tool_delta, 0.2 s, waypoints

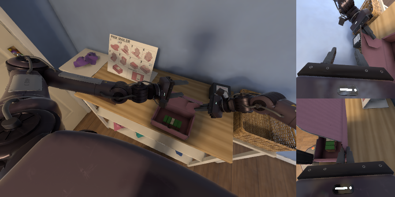R 274 546 310, -64 71 29, 41 0 91, 4. L 159 397 329, 94 21 28, -14 95 -27, 56. Base. Camera 699, 0 82 57, 100 0 0

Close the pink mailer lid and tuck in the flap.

R500502499499500501496 L499523501475501475501 B500500500
